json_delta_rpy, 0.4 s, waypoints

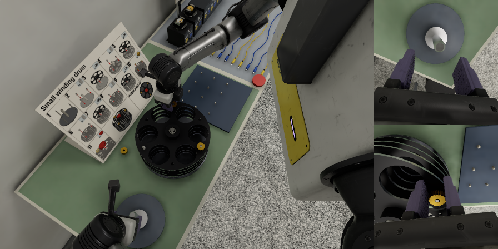R 315 -241 149, 0 0 -100, -39 -92 0, 26. L 416 148 164, -6 -30 -95, -99 17 0, 62. Base. Camera 243 225 880, 1 -46 -89, -100 -1 -1

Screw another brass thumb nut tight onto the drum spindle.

{"right": {"position": {"x": -13.6, "y": 6.5, "z": 0.1}, "rotation": {"roll": -0.1, "pitch": -0.2, "yaw": -0.1}}, "left": {"position": {"x": -0.7, "y": -0.7, "z": -0.2}}, "base": {"forward": 0.1, "left": -0.2, "turn_left": 0.0}}
